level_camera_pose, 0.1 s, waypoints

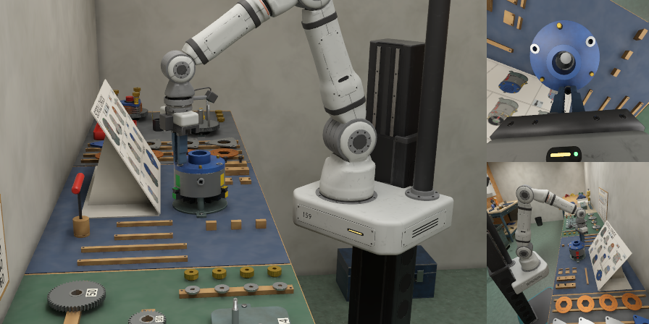R -151 475 1582, 0 100 2, 56 2 -83, 12. Base. Camera 611, 0 29 96, 100 -1 0
R462619645500600502556502417012 B500500500

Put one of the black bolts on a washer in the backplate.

R462619645500600502557502418022
